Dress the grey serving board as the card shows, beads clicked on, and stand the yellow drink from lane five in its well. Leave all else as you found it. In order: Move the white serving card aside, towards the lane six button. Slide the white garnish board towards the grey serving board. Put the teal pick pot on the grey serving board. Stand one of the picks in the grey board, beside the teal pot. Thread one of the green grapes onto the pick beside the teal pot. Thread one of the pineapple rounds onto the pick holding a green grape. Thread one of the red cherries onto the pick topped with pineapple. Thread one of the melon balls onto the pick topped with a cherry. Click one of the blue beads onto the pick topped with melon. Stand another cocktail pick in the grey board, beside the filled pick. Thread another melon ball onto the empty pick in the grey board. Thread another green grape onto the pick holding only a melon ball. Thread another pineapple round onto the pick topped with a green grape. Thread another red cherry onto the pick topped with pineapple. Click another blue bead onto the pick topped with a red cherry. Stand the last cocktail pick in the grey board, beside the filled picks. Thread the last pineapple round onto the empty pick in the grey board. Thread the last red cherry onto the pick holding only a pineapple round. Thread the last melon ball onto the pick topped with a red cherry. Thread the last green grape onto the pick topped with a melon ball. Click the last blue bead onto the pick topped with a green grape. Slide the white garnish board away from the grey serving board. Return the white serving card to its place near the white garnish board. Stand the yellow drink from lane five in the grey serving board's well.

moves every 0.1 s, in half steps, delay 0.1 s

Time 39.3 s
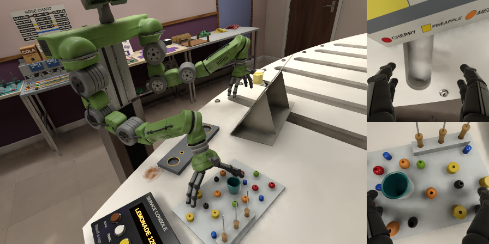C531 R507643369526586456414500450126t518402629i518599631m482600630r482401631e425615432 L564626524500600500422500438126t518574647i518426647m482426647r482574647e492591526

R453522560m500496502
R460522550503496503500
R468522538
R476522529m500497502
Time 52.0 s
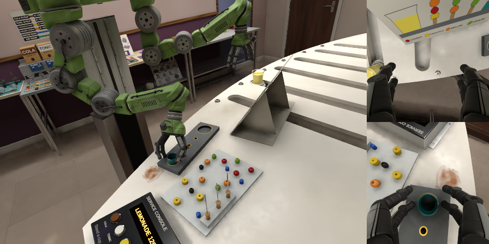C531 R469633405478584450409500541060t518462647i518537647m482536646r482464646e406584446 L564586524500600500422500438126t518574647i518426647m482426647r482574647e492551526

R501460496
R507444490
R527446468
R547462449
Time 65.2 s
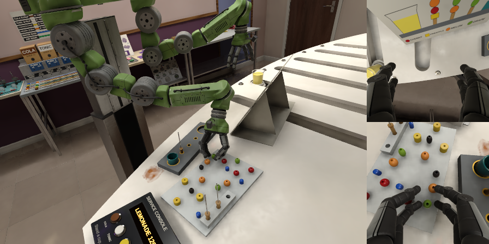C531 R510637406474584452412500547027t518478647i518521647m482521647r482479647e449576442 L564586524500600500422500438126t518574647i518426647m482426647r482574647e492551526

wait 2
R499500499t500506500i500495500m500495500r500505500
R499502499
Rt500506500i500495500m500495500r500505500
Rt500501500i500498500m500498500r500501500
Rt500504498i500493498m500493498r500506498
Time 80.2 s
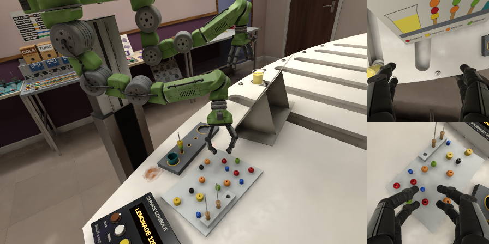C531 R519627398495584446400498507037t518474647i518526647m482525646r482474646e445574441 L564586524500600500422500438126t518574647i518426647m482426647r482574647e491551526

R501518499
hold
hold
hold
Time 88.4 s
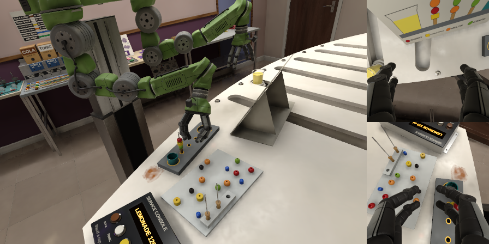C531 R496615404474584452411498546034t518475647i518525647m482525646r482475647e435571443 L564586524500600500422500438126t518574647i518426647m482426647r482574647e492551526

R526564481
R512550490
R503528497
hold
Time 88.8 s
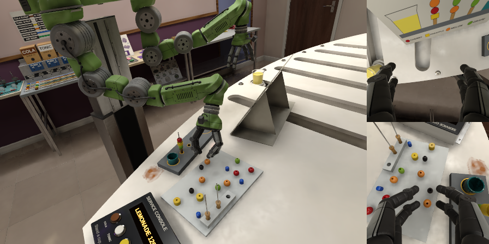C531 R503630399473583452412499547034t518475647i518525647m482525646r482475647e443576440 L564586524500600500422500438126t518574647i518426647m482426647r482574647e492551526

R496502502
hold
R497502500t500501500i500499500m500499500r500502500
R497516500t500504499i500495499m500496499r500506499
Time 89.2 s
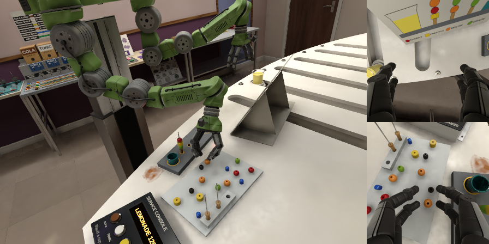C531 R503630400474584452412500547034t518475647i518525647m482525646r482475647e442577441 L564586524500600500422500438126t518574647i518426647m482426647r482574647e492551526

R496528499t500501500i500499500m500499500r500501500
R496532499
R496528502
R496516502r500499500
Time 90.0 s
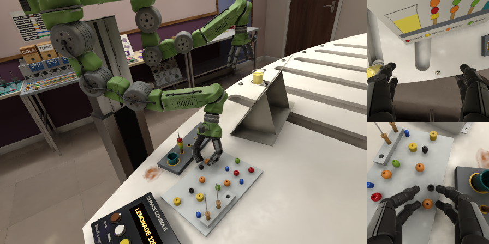C531 R503637400475584452412500547031t518477647i518523646m482523646r482477647e442579441 L564586524500600500422500438126t518574647i518426647m482426647r482574647e492551526

Rt500505500
Rt500505500i500495500m500496500r500505500
Ri500496500m500496500
R496496499t500503499i500497499r500504499
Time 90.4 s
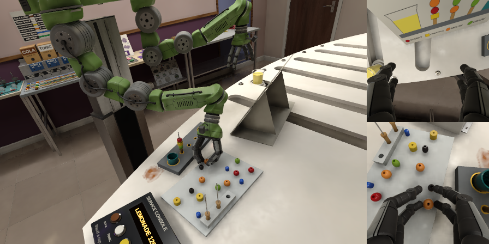C531 R503638400474584452412500547020t518483647i518518646m482519646r482482647e442579440 L564586524500600500422500438126t518574647i518426647m482426647r482574647e492551526

R496476499t500505498i500492497m500492497r500509497
R492454500t500500501i500499500m500497500r500502500
R476438508t500499501i500501501
R457434514500498500500
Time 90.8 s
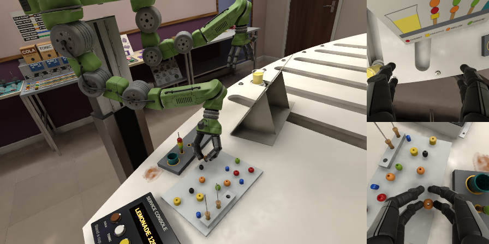C531 R501630400475584452411500547014t518485647i518514646m482518647r482482647e440578441 L564586524500600500422500438126t518574647i518426647m482426647r482574647e492551526

R441436519500496500500t500499500m500496500r500503500
R432440521r500503499
R429442521500496503500r500504499
R430444523500496503500m500496499
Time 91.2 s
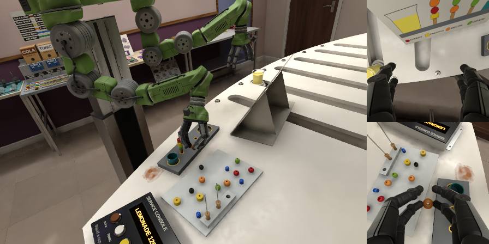C531 R490619404477584451410501544016t518484647i518516646m482518648r482482647e430576443 L564586524500600500422500438126t518574647i518426647m482426647r482574647e492551526

R433446523500496503500
R437450521500498503500m500495498r500505498
R447458516500498503500
R461470510
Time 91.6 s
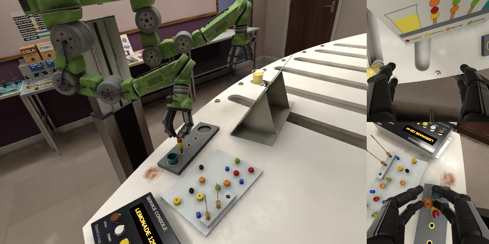C531 R478608408479584450409501541017t518484647i518516646m482517647r482482647e417571445 L564586524500600500422500438126t518574647i518426647m482426647r482574647e492551526

R479484505m500495498r500505498
R490496502
Rr500506498
Rm500494498
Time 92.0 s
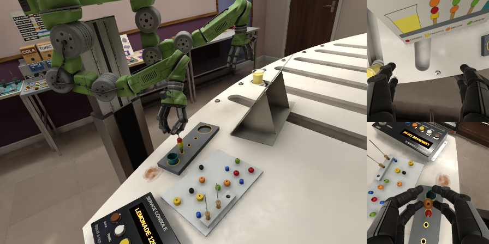C531 R474605409478584450409500541017t518484647i518516646m482517647r482482647e412568446 L564586524500600500422500438126t518574647i518426647m482426647r482574647e492551526

hold
R499498504r500507498
R505500518
R511502532
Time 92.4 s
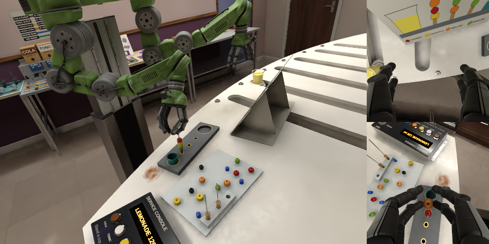C531 R475605411478584450409500541017t518484647i518516646m482517647r482483647e413568446 L564586524500600500422500438126t518574647i518426647m482426647r482574647e492551526

R514504535m500493498r500507498
R512504528
R505506515m500493497r500508498
R500510506
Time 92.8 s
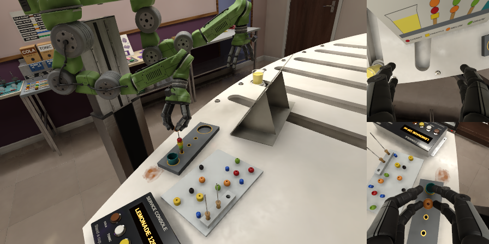C531 R477606417478584450409500541017t518484647i518516646m482517647r482483647e415567447 L564586524500600500422500438126t518574647i518426647m482426647r482574647e492551526

R496516502
R494522500r500508497
R497528500m500492498
R499530499
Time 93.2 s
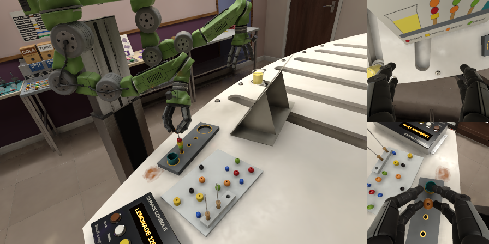C531 R477611417478584450409500541017t518484647i518516646m482517646r482483647e415570447 L564586524500600500422500438126t518574647i518426647m482426647r482574647e492551526

R499528499r500508497
R497522500
Rm500491497r500508497
hold
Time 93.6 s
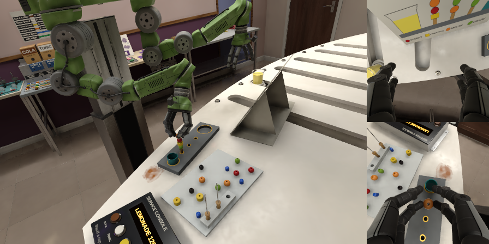C531 R478615417478584450409500541017t518484647i518516646m482518647r482483647e415573447 L564586524500600500422500438126t518574647i518426647m482426647r482574647e492551526

Rr500509497
Rm500490497
Rt500496499i500504500m500494497r500505497
Rt500491500i500510500m500501498r500498498
R497498500t500491500m500503498r500496498
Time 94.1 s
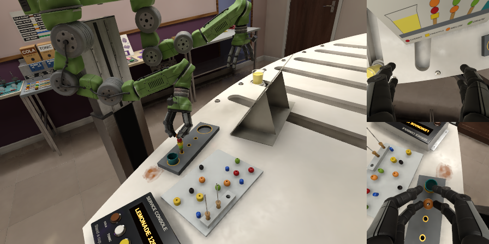C531 R477615417478584450409500541020t518482646i518518646m482517646r482483646e415573447 L564586524500600500422500438126t518574647i518426647m482426647r482574647e492551526

R497496500m500504498r500495498
R497492500m500505500r500495500
R496486499m500506501r500495501
R499476499m500505502r500496502
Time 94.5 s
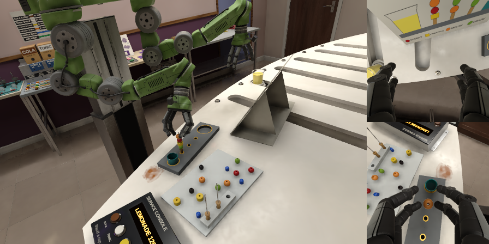C531 R478614417478584450409500541036t518474647i518526646m482522645r482477645e415573447 L564586524500600500422500438126t518574647i518426647m482426647r482574647e492551526

R503456494500498500500
R515448487
R547464467500494500500
R574490449500490500500
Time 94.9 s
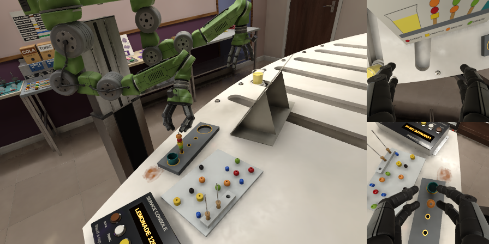C531 R480606415478584450408500540036t518474647i518526646m482526646r482474646e416568447 L564586524500600500422500438126t518574647i518426647m482426647r482574647e492551526

R585516440500488500500
R584532441499488499500
R581544444500488497500
R579550447500488497500
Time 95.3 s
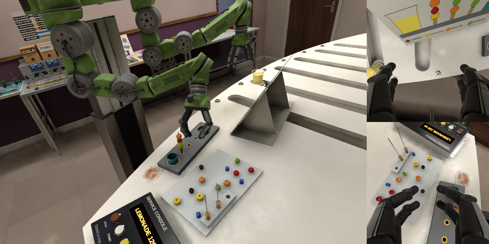C531 R500611402481584449405498532036t518474647i518526646m482526646r482474646e436571442 L564586524500600500422500438126t518574647i518426647m482426647r482574647e492551526

R576552447500488497500
R574554449498488496500
R569554452500488494500
R556552462500490494500
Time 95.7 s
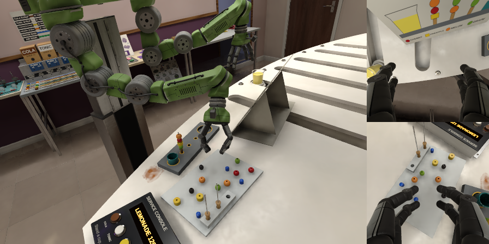C531 R516623391484584447403498526036t518474647i518526646m482526646r482474646e449572438 L564586524500600500422500438126t518574647i518426647m482426647r482574647e492551526

R533548476
R515540489
R503522497
R497506500500498497500
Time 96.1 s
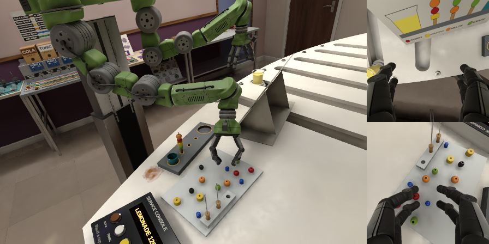C531 R521630388487584447403499524036t518474647i518526646m482526646r482474646e453572436 L564586524500600500422500438126t518574647i518426647m482426647r482574647e492551526

hold
hold
hold
hold
R499498499
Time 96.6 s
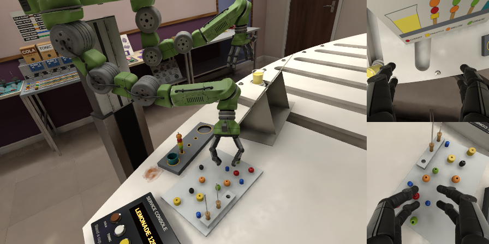C531 R521631388488584447403500523036t518474647i518526646m482526646r482474646e453573436 L564586524500600500422500438126t518574647i518426647m482426647r482574647e492551526

R499498499
hold
hold
R497514500t500504500i500496500m500496500r500503500
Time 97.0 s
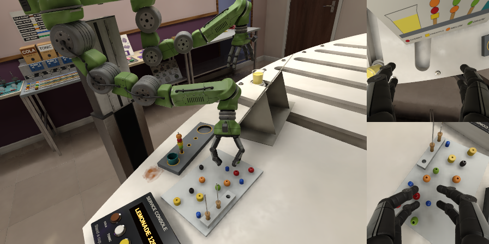C531 R521631388488584447403500523036t518474647i518526646m482526646r482474646e453573436 L564586524500600500422500438126t518574647i518426647m482426647r482574647e492551526

R496530502t500505500i500495500m500495500r500504500
R496536502t500505500r500504500
R496530502t500501500i500499500m500499500r500501500
Rt500505498i500494498m500493498r500506498
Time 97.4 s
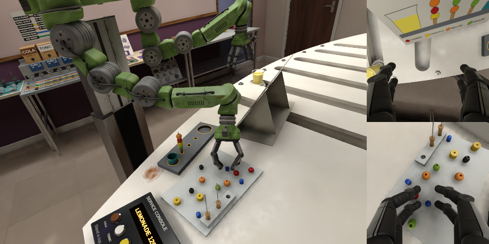C531 R521637388487584447403500523027t518479647i518522646m482521646r482478646e454574436 L564586524500600500422500438126t518574647i518426647m482426647r482574647e492551526

R496504499t500501500i500498500m500499500r500501500
Rt500503499i500496499m500496499r500504499
Rt500506499i500492498m500492498r500508498
R497498500t500499501i500501501m500501501r500500501
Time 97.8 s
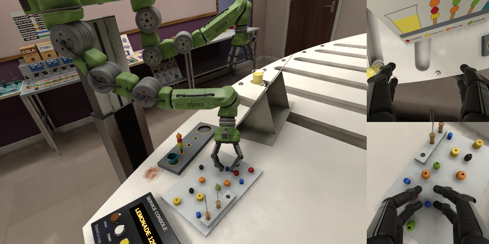C531 R521638388488584447403500523021t518482646i518518646m482518646r482481645e453574436 L564586524500600500422500438126t518574647i518426647m482426647r482574647e492551526

Rt500497501
Rt500501501i500500502m500499502r500500502
R497500500i500496501r500503501
Rt500505500i500495500m500495500r500505500
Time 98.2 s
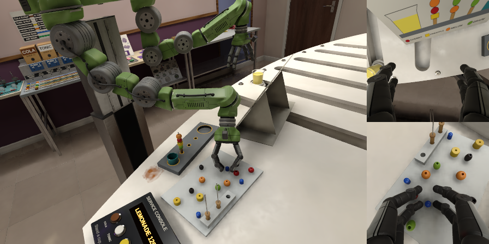C531 R521638388488584447403500523017t518484646i518516647m482516647r482483647e453574436 L564586524500600500422500438126t518574647i518426647m482426647r482574647e492551526

Rt500501500i500497499m500497499r500503499
Rt500505498i500492497m500491497r500508497
Rt500509496i500487494m500486494r500514494
R496486502t500510496i500485494m500483493r500516494
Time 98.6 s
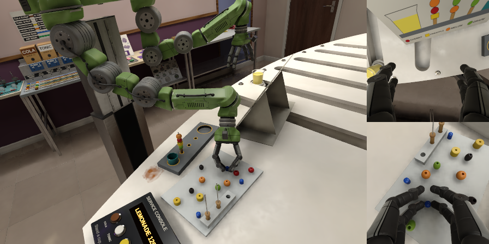C531 R521638388488584447403500523003t518490645i518508644m482512646r482486646e453574436 L564586524500600500422500438126t518574647i518426647m482426647r482574647e492551526

R496466502
R483448506t500501500i500498500m500489496r500511496
R461442516500504500500t500495503i500509504m500501501r500501501
R440446524500506500500
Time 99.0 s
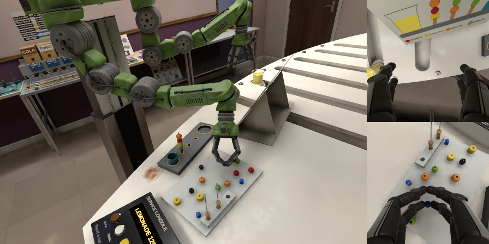C531 R519631389488584447403500523000t518492644i518505643m482512646r482486646e452574436 L564586524500600500422500438126t518574647i518426647m482426647r482574647e492551526

R429454530501508501500
R425460531500510503500i500503501
R425462531500510503500e448494515 Le503504500
R425462531500510503500r500503499
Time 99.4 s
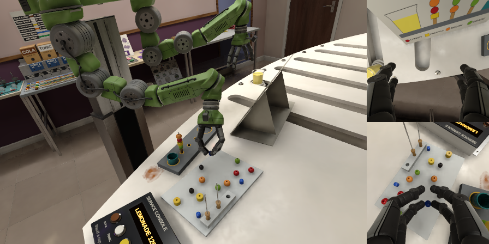C531 R504620396485584448404501528010t518487647i518513647m482514647r482486647e437577441 L564586524500600500422500438126t518574647i518426647m482426647r482574647e492551526

R423462533500510503500
R422464534500510503500m500498499
R422460531500512503500
R423462530500512503500r500503499
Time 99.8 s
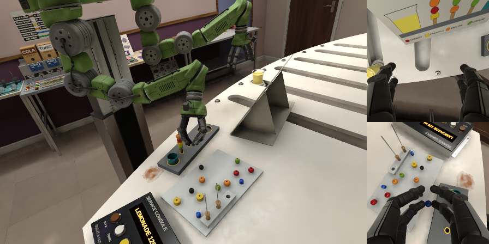C531 R488612403482584449406501535010t518487647i518513647m482514647r482486647e424575444 L564586524500600500422500438126t518574647i518426647m482426647r482574647e492551526

R426464530500510503500m500497499r500503498
R437470527500508503500
R451476520500506503500r500503498
R468486511m500496498
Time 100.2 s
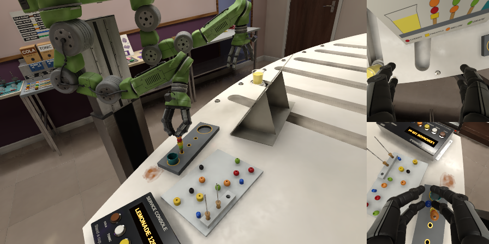C531 R477606408480584450408501539010t518487647i518513647m482514647r482487646e415571445 L564586524500600500422500438126t518574647i518426647m482426647r482574647e492551526

R485494505500504503500
Rr500504499
hold
Rm500496499
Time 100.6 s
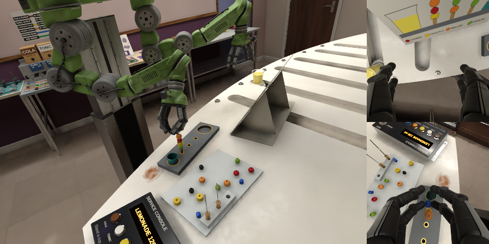C531 R474605409478584450409500541010t518487647i518513647m482514646r482486646e413568446 L564586524500600500422500438126t518574647i518426647m482426647r482574647e492551526

hold
R499500510
R507500525
R513502533m500495499
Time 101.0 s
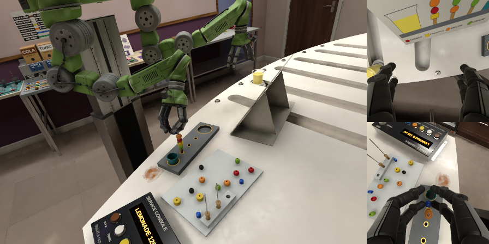C531 R475605411478584450409500541010t518487647i518513647m482514647r482487646e413568446 L564586524500600500422500438126t518574647i518426647m482426647r482574647e492551526

R511504532r500505499
R508508524
R503510511m500495498
R499514504
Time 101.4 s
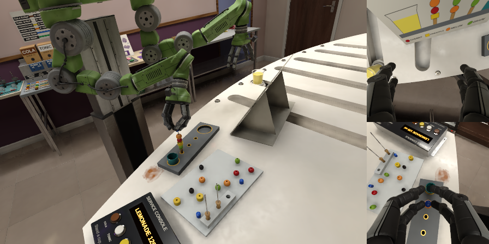C531 R477607417477584450409500541010t518487647i518513647m482513647r482487647e415568447 L564586524500600500422500438126t518574647i518426647m482426647r482574647e492551526

R497514500
R496516499
R496512499
R497508500m500495498r500506498
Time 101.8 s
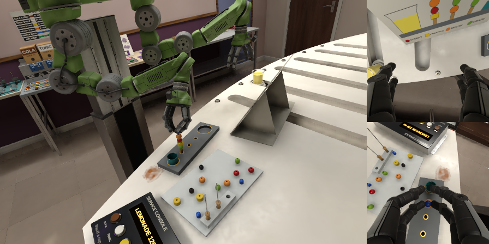C531 R477610417477584450409500541010t518487647i518513647m482513647r482486647e415569447 L564586524500600500422500438126t518574647i518426647m482426647r482574647e492551526

hold
hold
R496500499
hold
Rt500496500i500504500m500499498r500502498
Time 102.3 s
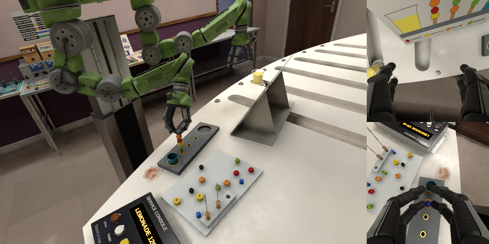C531 R477610417478584450409500541010t518487647i518513647m482513647r482486647e415570447 L564586524500600500422500438126t518574647i518426647m482426647r482574647e492551526

Rt500494500i500506500m500502499r500499498
R497498500i500506500m500503499r500497498
R497496500m500503499r500497499
R497492500m500503500r500496500
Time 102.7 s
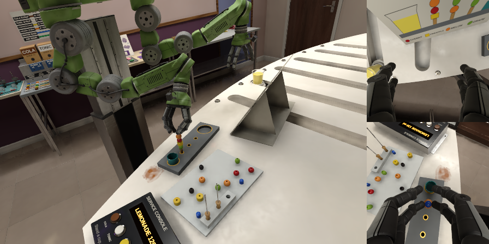C531 R477610417478584450409500541021t518482647i518518647m482515646r482485645e415570447 L564586524500600500422500438126t518574647i518426647m482426647r482574647e492551526

R497484503503500497500m500503501r500497501
R499480504510500495500
R500484506518500492500
R502492507526500489500r500499501
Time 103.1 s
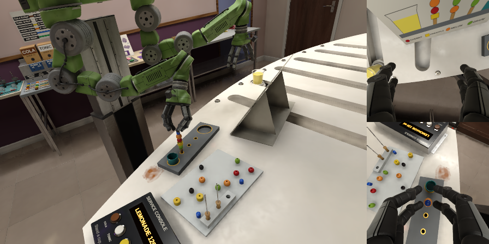C531 R478607417479586454409500541022t518481647i518519647m482518646r482482646e415568447 L564586524500600500422500438126t518574647i518426647m482426647r482574647e492551526

R500498508532500486500
R500500511536500484500
R502500513536500484500
R503500511533500484500
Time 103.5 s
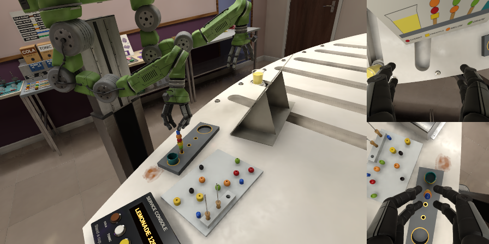C531 R479607420489596475409500541022t518481647i518519647m482519646r482481647e412570445 L564586524500600500422500438126t518574647i518426647m482426647r482574647e492551526

R502500510531500485500
R502498510528500488500
R500498506521500492500
R500500503514500494500
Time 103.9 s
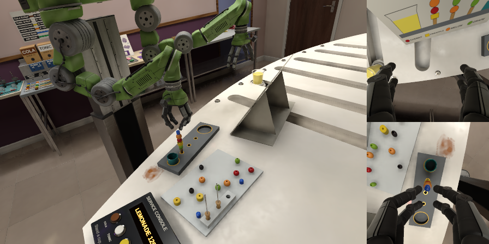C531 R480607423498600496408500540022t518481647i518519647m482519646r482481647e411572443 L564586524500600500422500438126t518574647i518426647m482426647r482574647e492551526

R499500501
hold
hold
R496500502t500505500i500495500m500496500r500505500
R497502503
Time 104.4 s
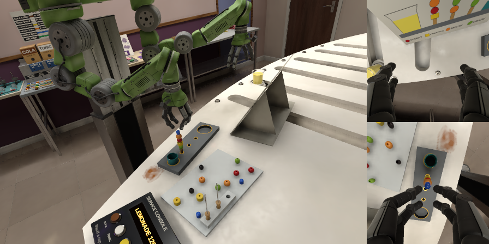C531 R480607423500600500408500540022t518481647i518519647m482519646r482481647e411573443 L564586524500600500422500438126t518574647i518426647m482426647r482574647e492551526

R497502503t500505500i500495500m500496500r500505500
R497502500t500505500i500495500m500496500r500506500
Rt500505500i500495500m500496500r500505500
R497502500t500505500i500495500m500496500r500506500
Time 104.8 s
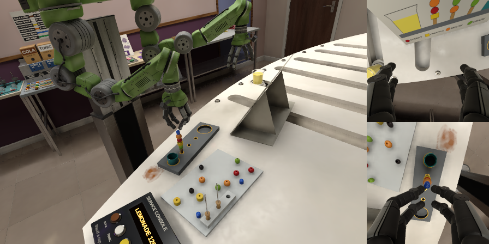C531 R480608424500600500408500540009t518488647i518513647m482514646r482487647e411573443 L564586524500600500422500438126t518574647i518426647m482426647r482574647e492551526

R497502500t500505500i500495500m500496500r500506500
R497504500t500505500i500495500m500496500r500506500
R497504500i500495500m500496500
R497504500m500495501
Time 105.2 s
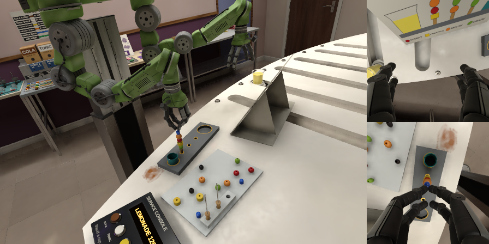C531 R480609424500600500409500540000t518494647i518508647m482509646r482494647e411574443 L564586524500600500422500438126t518574647i518426647m482426647r482574647e492551526

R496506499i500496499m500495500
R496510499t500505498i500493497m500495498r500507497
R497514500r500506497
R497516500t500508497i500489495m500492496r500512495
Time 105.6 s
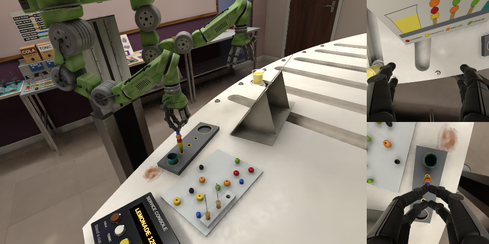C531 R480610424500600500408500540000t518495647i518508648m482507647r482494647e411575443 L564586524500600500422500438126t518574647i518426647m482426647r482574647e492551526

R497520500i500488495m500492496
R494522500r500510496
R494524500
hold
